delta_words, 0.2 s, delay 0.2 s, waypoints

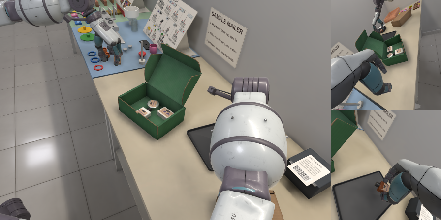R 286 572 566, 3 100 0, 55 -1 83, 37, tips 21 33 152, 30 84 154, 6 96 154. L -211 537 892, 0 100 0, -91 0 41, 23, tips 21 -28 153, 22 -88 155, 9 -54 92. Base. Camera 690, 4 68 74, 100 -6 0

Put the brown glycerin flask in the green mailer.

R left 43 up 2 away 2 ccw 17 tipleft 1 close 14t502509498i500491498m500500500 L right 0 tipaway 0 open 1t500500500i500500500m500500500 B499500500
